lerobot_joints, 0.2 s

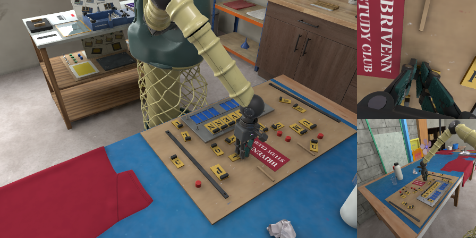R joints 131 36 8 96 -47 -42 36, 748 -457 34, 0 0 -100, -35 -94 0, 11. Torso joints 604. Base. Camera 1056 -1213 845, -50 58 -64, 76 65 0
{"j1.pos": 131.4, "j2.pos": 36.0, "j3.pos": 8.3, "j4.pos": 96.4, "j5.pos": -47.2, "j6.pos": -42.2, "j7.pos": 36.2, "grip.pos": 10, "t1.pos": 603.6, "forward.pos": 0.0, "left.pos": 0.0, "turn_left.pos": 0.0}

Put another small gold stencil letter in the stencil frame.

{"j1.pos": 131.4, "j2.pos": 38.0, "j3.pos": 10.5, "j4.pos": 96.5, "j5.pos": -50.5, "j6.pos": -44.0, "j7.pos": 38.4, "grip.pos": 0, "t1.pos": 604.1, "forward.pos": 0.0, "left.pos": 0.0, "turn_left.pos": 0.0}
